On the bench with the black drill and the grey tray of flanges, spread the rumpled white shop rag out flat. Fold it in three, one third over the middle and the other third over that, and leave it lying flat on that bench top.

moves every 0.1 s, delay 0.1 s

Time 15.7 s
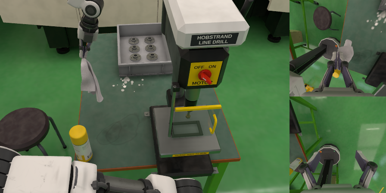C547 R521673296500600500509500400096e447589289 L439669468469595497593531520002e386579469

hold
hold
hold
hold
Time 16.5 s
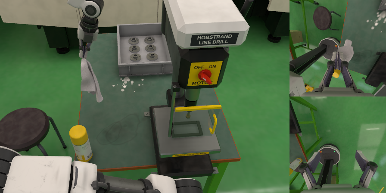C547 R521673296500600500509500400096e447589289 L439669468469595497593531520002e386579469

hold
hold
hold
hold
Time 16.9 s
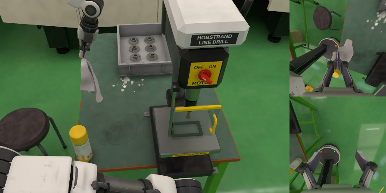C547 R521673296500600500509500400096e447589289 L439669468469595497593531520002e386579469

hold
hold
hold
L485503498499500502500
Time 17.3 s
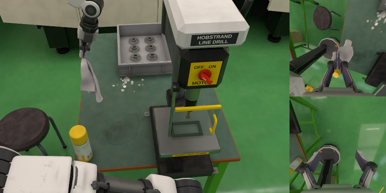C547 R521673296500600500509500400096e447589289 L439669468469595497593531520002e386579469

L470507496499500506500
L454512495499500510500
L446516495499500514500
L441526494498500518500
